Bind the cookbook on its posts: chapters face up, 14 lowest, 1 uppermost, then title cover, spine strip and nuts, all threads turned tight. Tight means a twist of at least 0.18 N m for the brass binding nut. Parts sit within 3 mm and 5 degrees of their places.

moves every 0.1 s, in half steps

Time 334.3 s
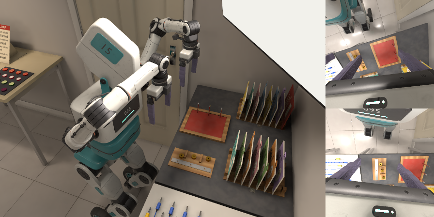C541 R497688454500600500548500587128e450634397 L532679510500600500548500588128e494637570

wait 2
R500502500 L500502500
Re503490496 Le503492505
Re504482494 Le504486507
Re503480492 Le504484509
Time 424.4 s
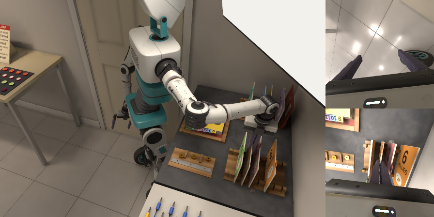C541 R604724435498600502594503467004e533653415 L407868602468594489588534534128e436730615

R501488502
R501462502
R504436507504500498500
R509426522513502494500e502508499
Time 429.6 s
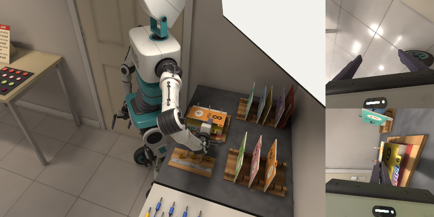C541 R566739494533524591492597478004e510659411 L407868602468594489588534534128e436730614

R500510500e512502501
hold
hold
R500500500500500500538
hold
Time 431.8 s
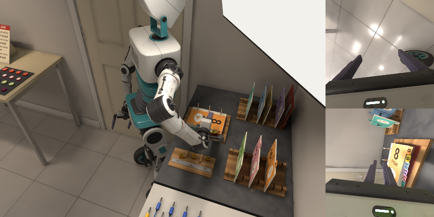C541 R563723487533524591492597477022e500645413 L407868602468594489588534534128e436730614

B500500501
B500500511
B500500528
R501500502 B500500544
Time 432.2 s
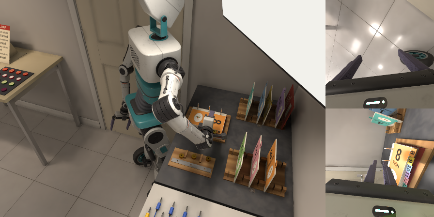C541 R566723492528524593493597477022e505645414 L404868598469594487586534539128e434730613

L499500498 B500500554
R501500502 B500500555
B500500548
B500500533
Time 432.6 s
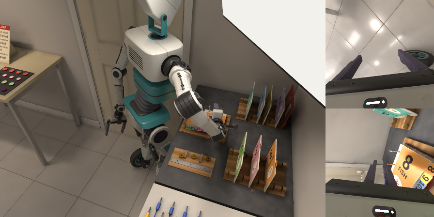C541 R573723506513524596497597476022e525645420 L396868586471594482579534552128e423730605

B500500514
R498500496 L501500502
hold
hold
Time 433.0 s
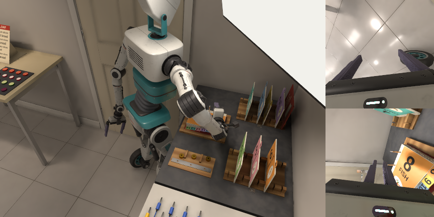C541 R573723507512524596497597476022e527645421 L396868585472594482578534553128e421730603

hold
R512488510495490494500
R523476520487478487500
R530472525483472484500
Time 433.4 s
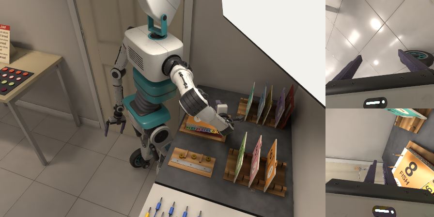C541 R576719510504530595506595470022e529643422 L396868585471594482578534553128e421730603

R532472524485472483500
R532470524485472483500
R532470524485470483500
R534470523485470483500
